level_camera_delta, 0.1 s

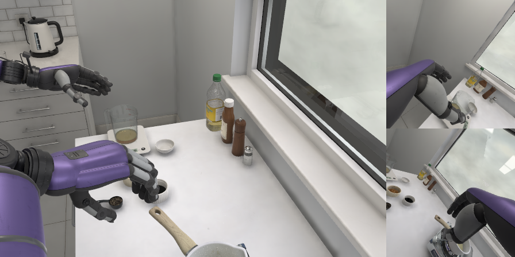R -169 611 605, 31 94 14, 70 -32 64, 62, tips 26 38 218, 36 126 219, 7 126 219, -22 127 213, -48 131 192. L -424 707 1343, 83 45 -34, -38 -1 -93, 147, tips 26 5 218, 37 -168 220, 7 -168 220, -22 -169 213, -48 -170 186. Camera 934, 0 55 83, 100 0 0

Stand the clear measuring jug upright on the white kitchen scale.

done
